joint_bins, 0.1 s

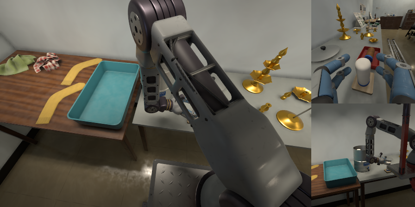R joints -37 65 114 -67 72 -90, 640 36 136, 23 -92 -31, -97 -24 0, 62, tips 18 -39 146, 18 39 146, -18 40 146, -18 -39 146. Torso joints 509. Base. Camera 227 200 729, 57 8 -82, 13 -99 0

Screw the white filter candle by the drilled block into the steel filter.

137 115 130 141 110 114 126 128 128 128 128 128 128 128 128 128 128 128 128 128 128 128 128
